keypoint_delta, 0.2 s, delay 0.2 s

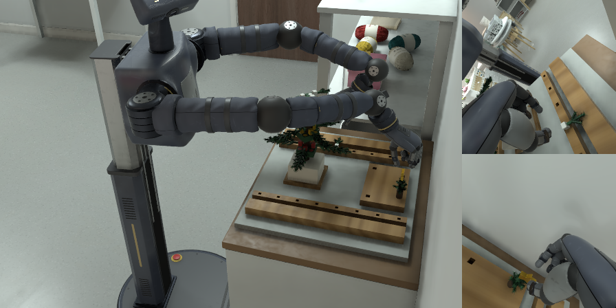R 454 935 1289, 1 100 0, 94 -1 -34, 13, tips 15 27 124, 15 67 125, 6 44 75, -10 40 66, -22 39 59. L 311 958 1572, -5 99 -16, 95 0 -31, 16, tips 15 -25 124, 15 -68 126, 7 -43 74, -10 -40 66, -22 -39 59. Base. Camera 1100, -3 56 83, 100 5 0

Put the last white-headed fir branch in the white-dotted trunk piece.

R500500500t500500499i500500500m500500500r500500500l501500501 L498563490502500505503500508t500501500i500500500m500500500r500500500l500500500 B500500500
